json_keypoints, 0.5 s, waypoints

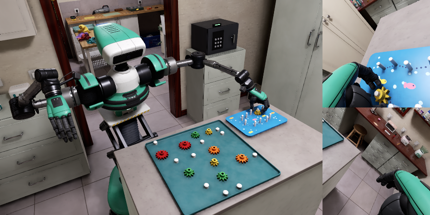R 359 -381 1148, 0 -1 -100, 100 -8 0, 96, tips 15 -12 123, 21 106 124, 4 106 125, -13 107 122, -28 104 102. L 532 590 912, 2 3 -100, -85 -52 -3, 35, tips 15 -22 124, 24 -72 125, 6 -72 126, -10 -40 64, -21 -39 58. Base. Camera 1177 -467 1665, -72 45 -52, 57 82 -7
{"right": {"points": [359.8, -380.1, 1268.3, 301.5, -375.9, 1148.5, 417.1, -385.7, 1148.1], "thumb": [14.9, -12.0, 123.1], "index": [21.1, 105.7, 124.2], "middle": [3.9, 106.3, 125.3], "ring": [-12.5, 106.7, 121.6], "little": [-28.1, 104.4, 102.2]}, "left": {"points": [529.6, 587.0, 1031.5, 507.9, 575.5, 910.8, 555.2, 604.5, 912.3], "thumb": [15.0, -21.6, 124.4], "index": [23.6, -71.8, 125.4], "middle": [5.8, -72.3, 125.6], "ring": [-10.2, -40.4, 64.1], "little": [-21.5, -39.1, 58.1]}, "base": [0.0, 0.0, 0.000]}

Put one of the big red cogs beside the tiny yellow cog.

{"right": {"points": [359.9, -380.4, 1268.1, 301.6, -376.2, 1148.3, 417.2, -385.9, 1147.9]}, "left": {"points": [529.9, 585.0, 1053.2, 508.2, 573.5, 932.5, 555.5, 602.6, 934.0], "thumb": [15.1, -21.4, 124.4], "index": [23.6, -71.9, 125.4], "middle": [5.8, -72.4, 125.6], "ring": [-10.2, -40.4, 66.1], "little": [-20.7, -39.2, 60.0]}, "base": [0.0, -0.1, 0.000]}
